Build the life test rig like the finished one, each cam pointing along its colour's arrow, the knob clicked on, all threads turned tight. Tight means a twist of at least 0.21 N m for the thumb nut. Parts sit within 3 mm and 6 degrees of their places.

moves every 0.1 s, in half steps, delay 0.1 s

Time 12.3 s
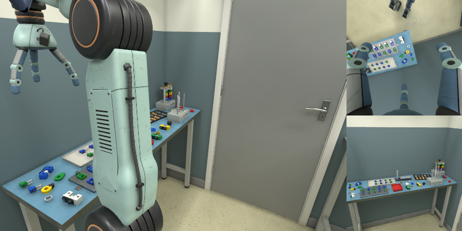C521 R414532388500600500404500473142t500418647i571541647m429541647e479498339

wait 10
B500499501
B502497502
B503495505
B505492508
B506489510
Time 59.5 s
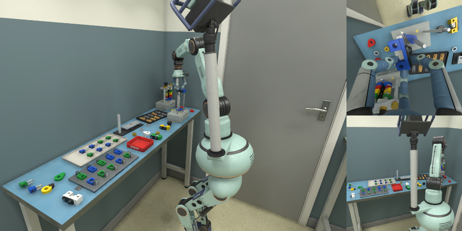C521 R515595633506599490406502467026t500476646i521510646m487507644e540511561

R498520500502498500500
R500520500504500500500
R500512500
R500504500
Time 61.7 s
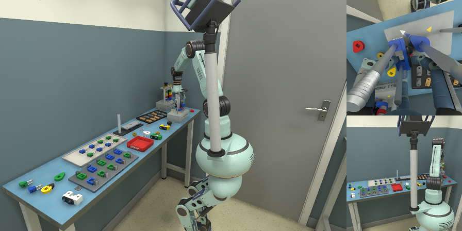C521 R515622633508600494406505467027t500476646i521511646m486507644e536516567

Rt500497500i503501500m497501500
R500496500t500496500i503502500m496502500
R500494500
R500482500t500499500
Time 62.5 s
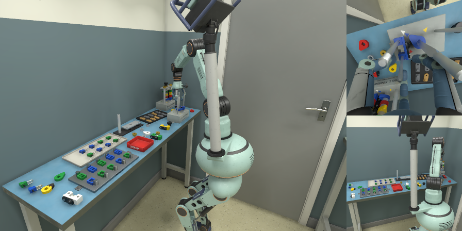C521 R515610633507600495406505467040t500471646i525514646m477513646e538513562

R500412500i499500500m500501501
R500414500t500504500i495497499m505497499
R500418504500504500500t500501500i500500501m500501500
R509448519500514500500
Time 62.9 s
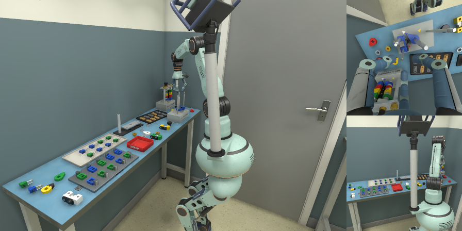C521 R515591633507600495405505468037t500473646i523513646m478513646e541509558

R519490539502526500500i502502501m497502501
R531534560504540500500t500499500
R538566573506552502500
R542584581506560502500
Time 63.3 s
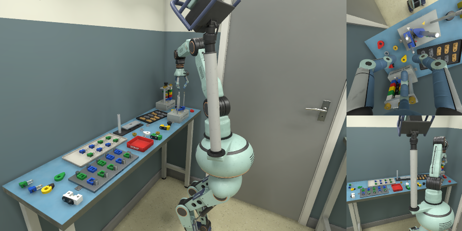C521 R520596645505600495400505496042t500471646i525515647m475515647e541514567

R547596587508566501500
R547602587508568501500
R542600579506566504500
R533598560506558504500
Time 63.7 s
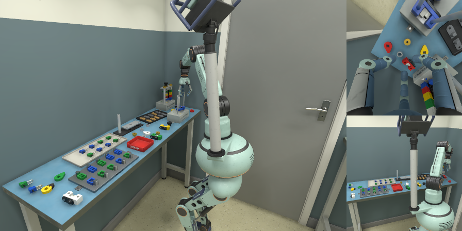C521 R530617663502600497410503544042t500471646i525515647m475515647e543527584

R523594542506552504500
R512576521504540502500
R504554506504526502500
R500536498502514500500
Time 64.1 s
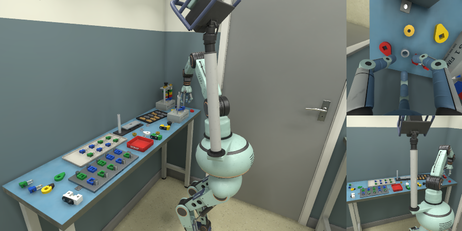C521 R533633669500600499428500569042t500471646i525515647m475515647e544535591

R500522498
R500512500
R500508500
hold
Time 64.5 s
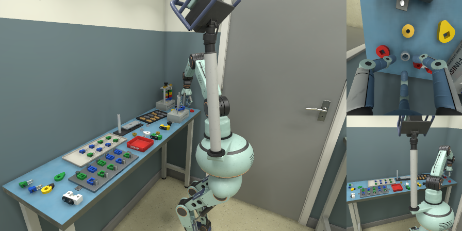C521 R533637669500600500429501570042t500471646i525515647m475515647e544536592

hold
hold
R500504500
R498510500
R498520498
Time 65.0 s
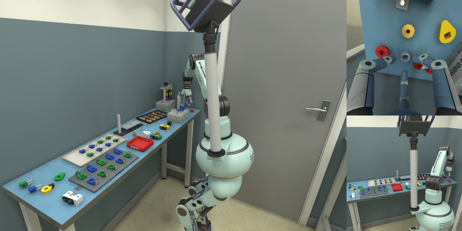C521 R533638669500600500429501570042t500471646i525515647m475515647e543536592

R498528498502500502500
R498532500
R498528500500500500500t500506500i494496500m506497500
R500522500t500512500i489493500m511494500
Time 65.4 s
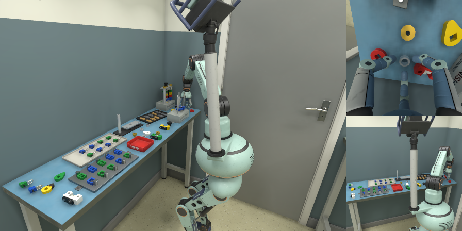C521 R532644668500600500429500570040t500472646i524514647m476514647e543539594

R500514500t500512500m511494500
Rt500503499i496497498m504497498
Rt500506497i490494495m510494495
Rt500512494i483490490m517490490
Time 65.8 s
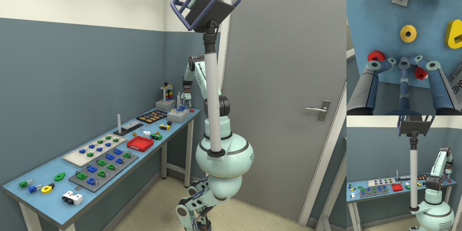C521 R532646668500600500429500570023t500480646i517509646m483510646e543539594

Rt500516493i480489489m520489489
Rt500515493
hold
R500498500
R500488500
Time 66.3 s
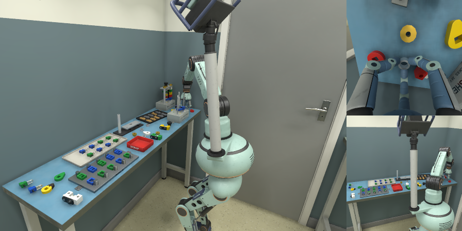C521 R532646668500600500429500570020t500482646i516509646m484509646e543539594

R500472500
R500446498500494500500
R498422496500486500500
R495396488500480500500
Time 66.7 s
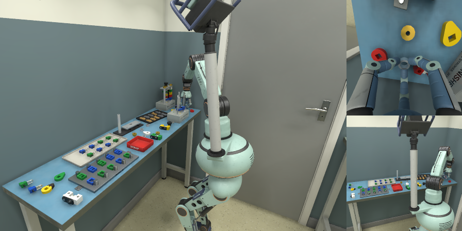C521 R532637668500600500427500568020t500482646i516509646m484509646e543534591

R492380479500476500500
R489376463500474500500
R484382447498474500500
R477394430498474498500
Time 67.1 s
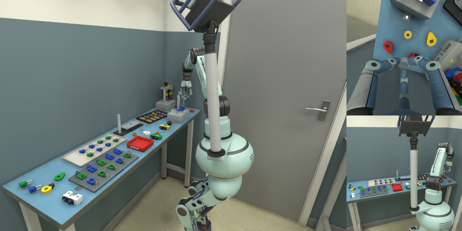C521 R530612662499600501416499554020t500482646i516509646m484509646e544521578

R472404416498474498500
R467416402498474500500
R464428392498474500500
R462436391498474500500
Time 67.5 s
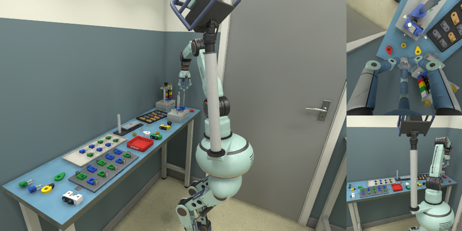C521 R524592643500600501407500537020t500482646i516509646m484509646e545508558

R462440395498476500500
R469454410498480500500
R477474430498484500500
R485502459498488500500
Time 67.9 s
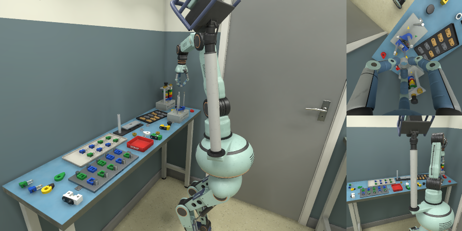C521 R517581622500600501402500521020t500482646i516509646m484509646e547502541

R493522482498492500500
R498524496
R500518500
R500512500
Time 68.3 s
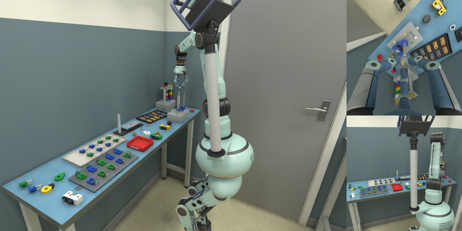C521 R516584618500600500401500516020t500482646i516509646m484509646e547502540

R500506500i482489489
hold
hold
R498508500500498498500
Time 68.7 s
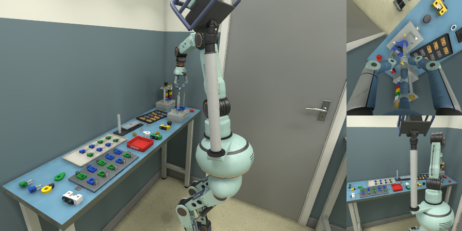C521 R516586618500600500401500516020t500482646i516508646m484509646e547502540

R498516500498498498500
R498522500498500498500
R498524500498500498500
R498524500
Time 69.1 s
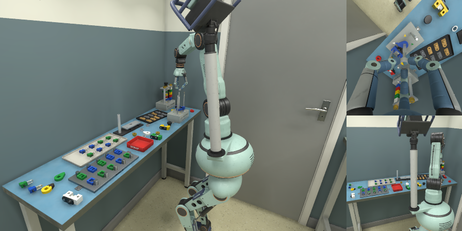C521 R516589618501600499401501515020t500482646i516508646m484509646e546503542

R500524500
R500528500
R500534500
R500532500
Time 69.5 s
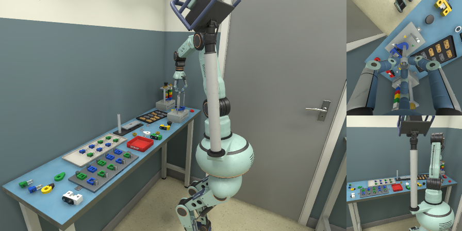C521 R515595618502600498401502515020t500482646i516508646m484509646e545503544

R500528500
R500526500
R502528498
R500536500
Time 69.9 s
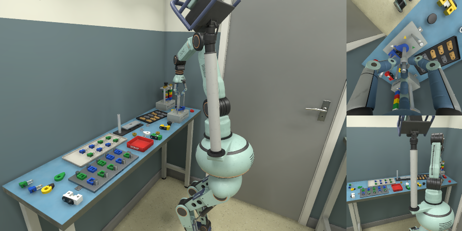C521 R515601618502600498401502515020t500482646i516508646m484509646e544504546

R500548500
R500556500
R500552500
R500538498
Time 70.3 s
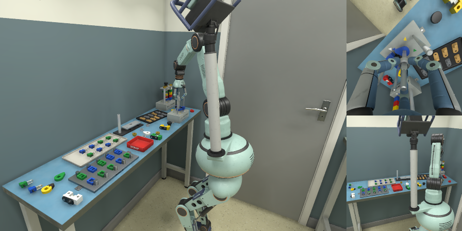C521 R515612618502600498401502515020t500482646i516508646m484509646e542506551

R500524498
R500512500t500515492i483489490m518490490
hold
hold
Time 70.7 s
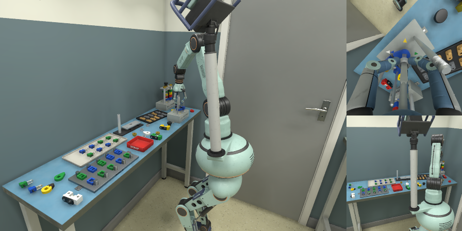C521 R515616618502600498401502515020t500482646i516508646m484509646e541507552

hold
Rt500508497i491494496m509494496
R500498500t500500501i499500500m500499500
Rt500498500i502501500m498501500
Rt500496500i503502500m497502500
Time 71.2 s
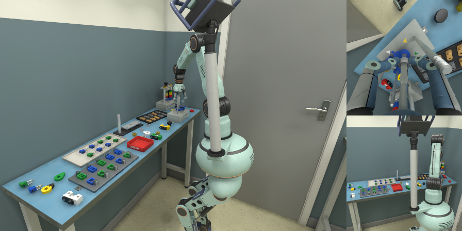C521 R515616618502600498401502515023t500480647i517509647m483509647e541507552

Rt500497499
hold
Rt500499500i502501500m498501500
Ri502501500
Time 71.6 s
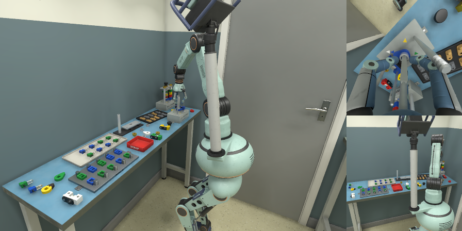C521 R515616618502600498401502515030t500477646i520511647m480511646e541507552

Rt500499501i502501500
R500498500i501501500
R500496500
R500494500t500499500
R500490500
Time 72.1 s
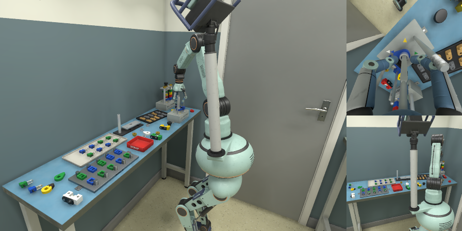C521 R515615618502600498401502515032t500476647i521512647m479512646e542506551

R500480500m499500500
R500460500
R500436500
R500418500t500492500i507504500m493504500
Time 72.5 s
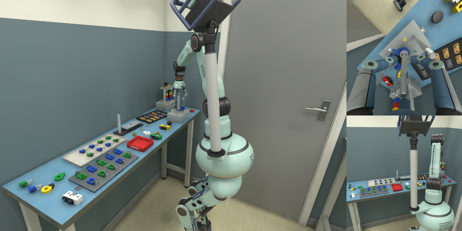C521 R515607618501600498401502515033t500475647i521512647m479512646e543505548

R500412500
R502414504500504500500m494504500
R507424508500510500500i503502500
R516448523500516500500
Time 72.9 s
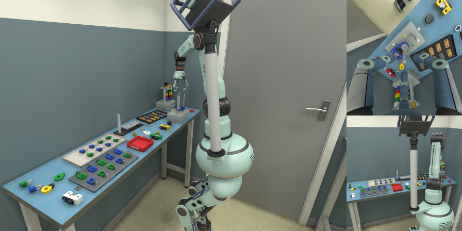C521 R516589619501600499402501518048t500468647i528516647m472516647e546502542

R529482542500520500500
R547512565500526500500
R563528586500534500500
R572536599502540500500
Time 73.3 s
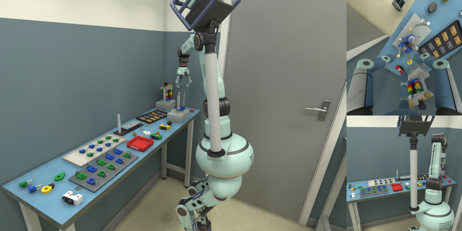C521 R525588632501600498407501537049t500467647i528516647m472516647e546505551

R576540605502544500500
R574538599502542500500
R565534587502538500500
R551538570502532498500
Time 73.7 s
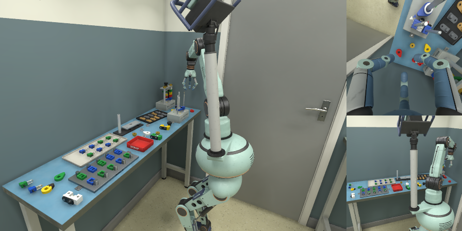C521 R541596653500600498423501563049t500467647i528516647m472516647e549514570

R536548549504526498500
R522572530504528500500
R511602515502534500500
R504618506502538500500
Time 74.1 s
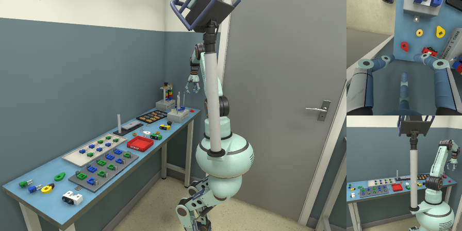C521 R546612661500600499439501579049t500467647i528516647m472516647e550521580

R500614502502538500500
R500596500502532500500
R500568500502522502500
R500542498502512502500
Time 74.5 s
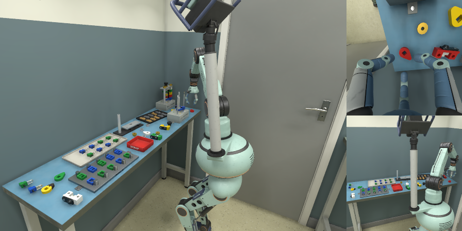C521 R546633661500600500459500591049t500467647i528516647m472516647e549527586

R500524498
R500514500
R500510500
hold
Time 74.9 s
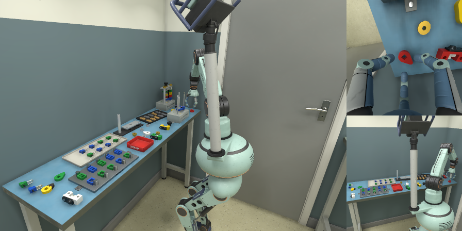C521 R546637661500600500461500592049t500467647i528516647m472516647e549528587

hold
hold
R500504500
R500510500
R498520500
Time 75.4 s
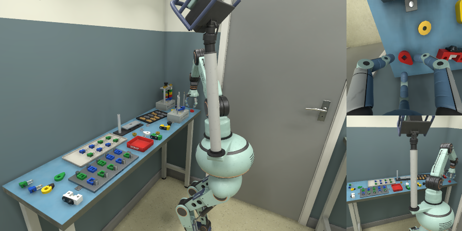C521 R546637661500600500461499592049t500467647i528516647m472516647e549529587

R498528500
R500530500
R500528500500498500500t500506500i495497500m505497500
R500522500t500512500i489494500m510494500
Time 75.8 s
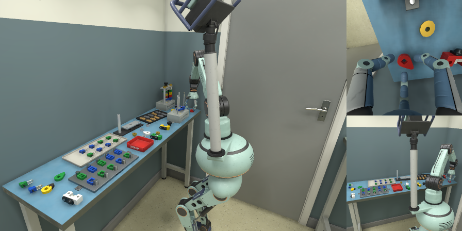C521 R546643661500600500461500592049t500467647i528516647m472516647e549531590

R500516500t500512500m510494500
Rt500504499i494497498m506497498
Rt500508496i488493494m512494494
Rt500514493i481489489m519490490
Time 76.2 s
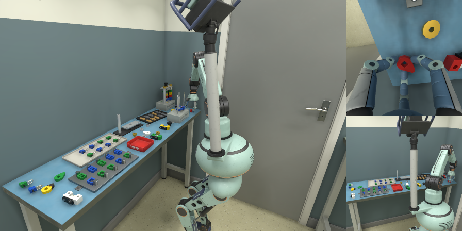C521 R546646661500600500460500592033t500476647i521512647m478512647e549532591

Rt500515493i480489489m519489490
hold
Rm518490491
R500498500i481489490
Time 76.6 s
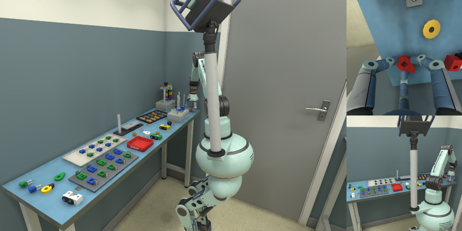C521 R546646661500600500460500592031t500477646i521512646m479511646e549532591

R500488500
R500472500
R498446498
R498422496500496500500
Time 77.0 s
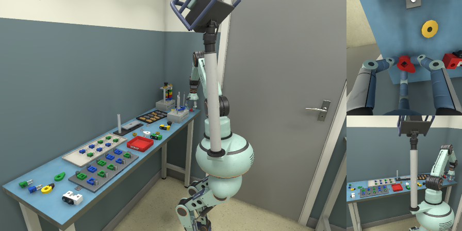C521 R546642661500600500460500592031t500477646i521512646m479511646e549530588

R493396490500494500500
R487382481498494500500
R478378468498494498500
R467380456500492498500i481488490m519491491
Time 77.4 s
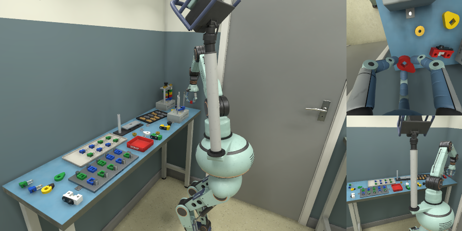C521 R544619658500600500456500590031t500477646i521512646m479511646e549519577

R456390441500492500500
R448404428498494500500
R440416416498494500500
R433428409498492500500
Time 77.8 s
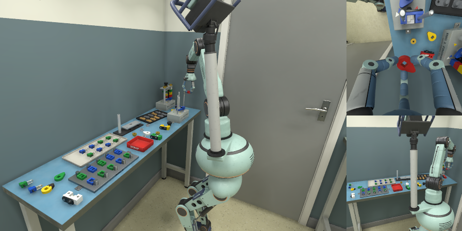C521 R534596644500600501452499588031t500477646i521511646m480511646e547508559

R433436409498492500500
R437442412498494500500
R446458424498496500500
R456474441498496502500
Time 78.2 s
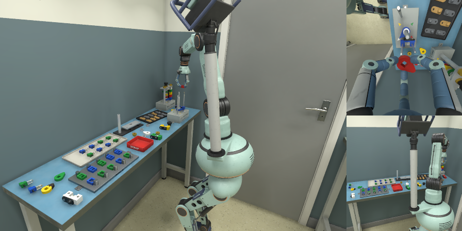C521 R521582625501600501447499585031t500477646i521511646m480511646e547502542

R473500466
R489522487498498500500
R498526498
R498518500
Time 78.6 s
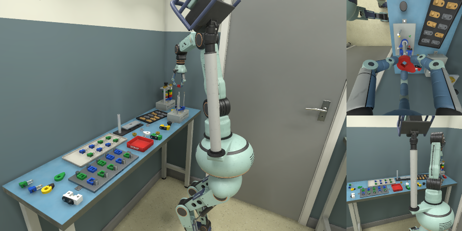C521 R516583618500600500446500584031t500477646i521511646m480511646e547502540

R500512500
hold
R500502500
hold
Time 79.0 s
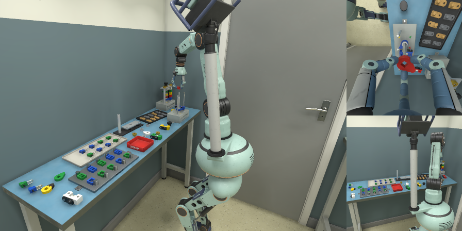C521 R516586618500600500446500584031t500477646i521511646m480511646e547502540

hold
R500508500498504502500
R500516502496508504500
R500522502496510506500
R500524502496508504500
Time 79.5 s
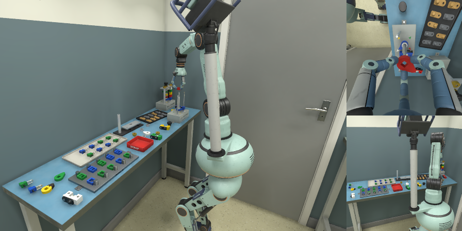C521 R516588618498600498449501586031t500477646i521511646m480511646e547502542

R502524500498504502500
R500522500
R500528500
R500534500
